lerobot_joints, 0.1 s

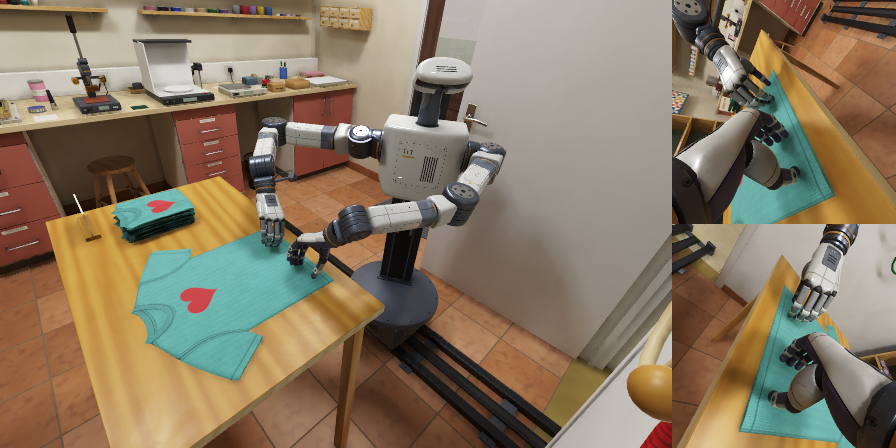R joints 68 90 -69 111 98 -50 -33, 488 -408 20, 17 -13 -98, 68 73 2, 49, tips 15 15 125, 21 79 125, 4 80 125, -12 80 122, -27 82 109. L joints 85 -15 -81 38 112 -62 -84, 588 -255 20, 30 -23 -93, 54 84 -4, 49, tips 15 -15 124, 21 -79 125, 4 -79 125, -12 -80 122, -27 -82 109. Torso joints 518. Base. Camera 1241 -23 625, -81 -19 -55, -26 96 5
{"right_j1.pos": 67.7, "right_j2.pos": 90.2, "right_j3.pos": -68.9, "right_j4.pos": 111.3, "right_j5.pos": 98.5, "right_j6.pos": -49.7, "right_j7.pos": -33.3, "right_grip.pos": 52, "right_thumb_x.pos": 15.1, "right_thumb_y.pos": 14.8, "right_thumb_z.pos": 124.5, "right_index_x.pos": 20.9, "right_index_y.pos": 79.0, "right_index_z.pos": 125.4, "right_middle_x.pos": 4.1, "right_middle_y.pos": 79.5, "right_middle_z.pos": 125.2, "right_ring_x.pos": -12.4, "right_ring_y.pos": 79.7, "right_ring_z.pos": 121.7, "right_little_x.pos": -27.1, "right_little_y.pos": 81.9, "right_little_z.pos": 109.2, "left_j1.pos": 84.8, "left_j2.pos": -15.5, "left_j3.pos": -80.8, "left_j4.pos": 38.4, "left_j5.pos": 111.8, "left_j6.pos": -62.1, "left_j7.pos": -84.4, "left_grip.pos": 51, "left_thumb_x.pos": 15.3, "left_thumb_y.pos": -14.7, "left_thumb_z.pos": 124.2, "left_index_x.pos": 20.9, "left_index_y.pos": -78.9, "left_index_z.pos": 125.2, "left_middle_x.pos": 3.9, "left_middle_y.pos": -79.2, "left_middle_z.pos": 125.2, "left_ring_x.pos": -12.4, "left_ring_y.pos": -80.0, "left_ring_z.pos": 121.7, "left_little_x.pos": -27.5, "left_little_y.pos": -81.6, "left_little_z.pos": 109.3, "t1.pos": 517.7, "forward.pos": 0.0, "left.pos": 0.0, "turn_left.pos": 0.0}

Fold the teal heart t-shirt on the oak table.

{"right_j1.pos": 67.5, "right_j2.pos": 90.2, "right_j3.pos": -69.1, "right_j4.pos": 111.2, "right_j5.pos": 98.4, "right_j6.pos": -49.4, "right_j7.pos": -33.4, "right_grip.pos": 52, "right_thumb_x.pos": 15.2, "right_thumb_y.pos": 14.5, "right_thumb_z.pos": 124.5, "right_index_x.pos": 20.9, "right_index_y.pos": 79.2, "right_index_z.pos": 125.4, "right_middle_x.pos": 4.1, "right_middle_y.pos": 79.8, "right_middle_z.pos": 125.1, "right_ring_x.pos": -12.5, "right_ring_y.pos": 79.5, "right_ring_z.pos": 121.7, "right_little_x.pos": -27.1, "right_little_y.pos": 81.7, "right_little_z.pos": 109.3, "left_j1.pos": 84.6, "left_j2.pos": -15.5, "left_j3.pos": -80.9, "left_j4.pos": 38.4, "left_j5.pos": 111.7, "left_j6.pos": -62.0, "left_j7.pos": -84.5, "left_grip.pos": 52, "left_thumb_x.pos": 15.4, "left_thumb_y.pos": -14.5, "left_thumb_z.pos": 124.2, "left_index_x.pos": 20.9, "left_index_y.pos": -78.8, "left_index_z.pos": 125.1, "left_middle_x.pos": 4.1, "left_middle_y.pos": -79.7, "left_middle_z.pos": 125.9, "left_ring_x.pos": -12.4, "left_ring_y.pos": -80.3, "left_ring_z.pos": 121.6, "left_little_x.pos": -27.5, "left_little_y.pos": -81.6, "left_little_z.pos": 109.3, "t1.pos": 517.7, "forward.pos": -0.1, "left.pos": 0.0, "turn_left.pos": 0.0}
